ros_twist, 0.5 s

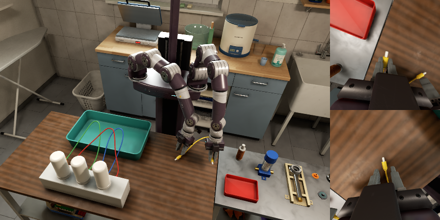R 395 168 62, 22 -17 -96, -59 -81 0, 33. L 430 350 91, 26 4 -96, 19 -98 1, 14. Base. Camera 1277 251 1148, -73 -15 -66, -23 97 3

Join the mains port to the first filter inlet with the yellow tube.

right_twist: {linear: {x: 0.013, y: -0.009, z: -0.087}, angular: {x: 0.01, y: 0.01, z: 0.03}}
right_gripper: {position: 0.033}
left_twist: {linear: {x: 0.000, y: 0.000, z: 0.000}, angular: {x: 0.00, y: 0.00, z: 0.00}}
left_gripper: {position: 0.000}
cmd_vel: {linear: {x: 0.000, y: 0.000}, angular: {z: 0.000}}
